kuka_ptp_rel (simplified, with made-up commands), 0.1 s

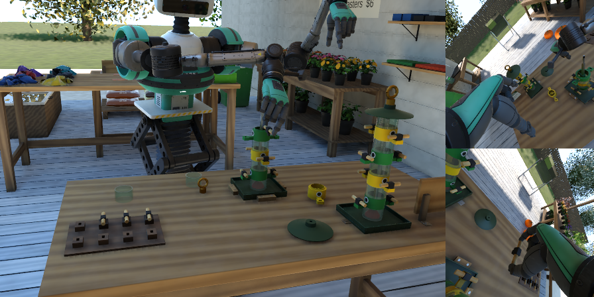R joints 97 1 -84 58 46 -96 64, 634 -14 254, -8 -28 -96, 95 -30 0, 38, tips 15 10 124, 15 83 126, 7 44 65, -10 42 58, -22 42 52. L joints 89 41 -24 79 68 -109 -6, 557 301 480, 0 -1 -100, -88 48 0, 72, tips 15 12 123, 15 -106 124, 6 -43 74, -10 -40 66, -21 -39 60. Torso joints 241. Base. Camera 1486 -736 546, -79 52 -31, 54 84 3

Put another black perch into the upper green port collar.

R: PTP_REL {A1 1.07, A2 -2.90, A3 -1.27, A4 -0.60, A5 1.85, A6 -1.07, A7 2.22}
R: GRIP(23.9)
L: PTP_REL {A1 -0.19, A2 0.05, A3 0.03, A4 0.15, A5 0.02, A6 0.05, A7 0.04}
L: GRIP(71.5)
